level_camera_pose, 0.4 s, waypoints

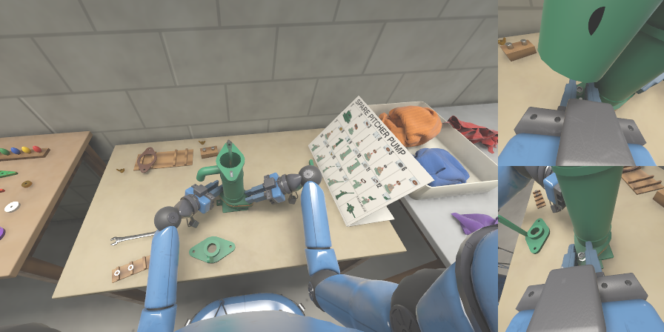R 2 638 377, -88 46 -6, -7 0 100, 19. L -115 639 422, 56 35 75, 81 -1 -59, 19. Base. Camera 716, 0 78 63, 100 0 0
R500659344412546494493500600019 L471660355556535575581499441019 B500500500

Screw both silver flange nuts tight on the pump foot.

R500660344413547485483500599009 L471660356547534581586500450009 B500499500
